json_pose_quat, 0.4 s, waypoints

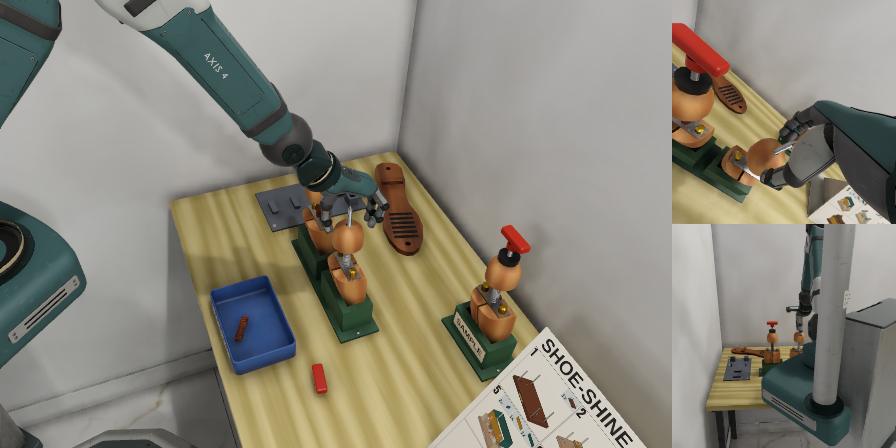R 467 -352 1009, 0 0 -100, 74 -68 0, 59, tips 15 10 124, 21 84 126, 4 84 125. Base. Camera -188 -633 1687, 65 31 -69, 46 -89 4
{"arm": {"position": [0.467, -0.352, 1.009], "rotation": [0.000, 0.915, 0.403, 0.000], "gripper": 0.059, "thumb": [0.015, 0.010, 0.124], "index": [0.021, 0.084, 0.126], "middle": [0.004, 0.084, 0.125]}, "base": [0.000, 0.000, 0.000]}

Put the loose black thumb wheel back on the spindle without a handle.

{"arm": {"position": [0.422, -0.375, 1.008], "rotation": [0.009, 0.930, 0.367, -0.001]}, "base": [0.000, 0.000, 0.001]}
